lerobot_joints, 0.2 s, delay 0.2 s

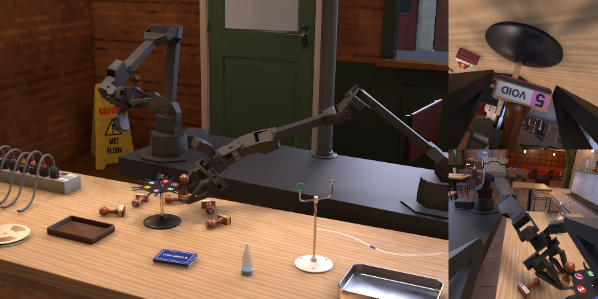R joints -8 -8 132 83 96 37, 320 -303 292, -2 100 -5, 94 3 33, 66. L joints 63 52 59 -48 27 66, 443 -121 68, 63 -49 -60, 56 82 -7, 49. Camera 1800 867 689, -81 -52 -28, -54 84 -1
{"right_j1.pos": -7.8, "right_j2.pos": -8.4, "right_j3.pos": 131.6, "right_j4.pos": 82.9, "right_j5.pos": 96.0, "right_j6.pos": 36.7, "right_grip.pos": 100, "left_j1.pos": 62.7, "left_j2.pos": 52.0, "left_j3.pos": 58.9, "left_j4.pos": -47.9, "left_j5.pos": 27.1, "left_j6.pos": 65.5, "left_grip.pos": 75}

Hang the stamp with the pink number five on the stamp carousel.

{"right_j1.pos": -7.8, "right_j2.pos": -8.4, "right_j3.pos": 131.6, "right_j4.pos": 82.9, "right_j5.pos": 96.0, "right_j6.pos": 36.7, "right_grip.pos": 100, "left_j1.pos": 62.7, "left_j2.pos": 51.8, "left_j3.pos": 60.2, "left_j4.pos": -49.7, "left_j5.pos": 26.8, "left_j6.pos": 67.7, "left_grip.pos": 88}
